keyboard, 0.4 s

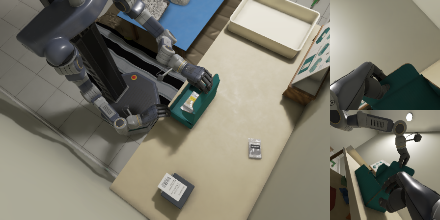R -75 1127 425, 78 61 13, 53 -76 37, 23, tips 15 29 124, 21 69 126, 4 64 125, -13 65 121, -28 67 110. L 113 935 449, 56 71 -42, -57 70 43, 0, tips 15 -40 123, 20 -52 125, 4 -53 124, -13 -53 123, -28 -58 110. Base. Camera 1194, -7 93 36, 100 7 0

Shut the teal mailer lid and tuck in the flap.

R> s1 x15 index 0 -5 -2 L> a2 f10 w3 k9 l12 thumb -1 1 1
